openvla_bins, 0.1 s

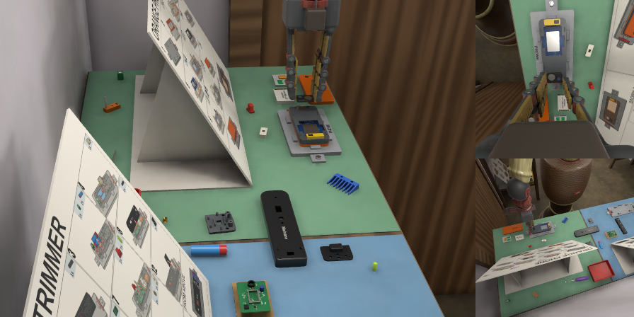R 122 -130 1247, -2 85 53, -99 4 -10, 31. Base. Camera 1418, 2 -85 -53

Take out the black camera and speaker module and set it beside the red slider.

112 129 125 128 128 128 42 128 128 128
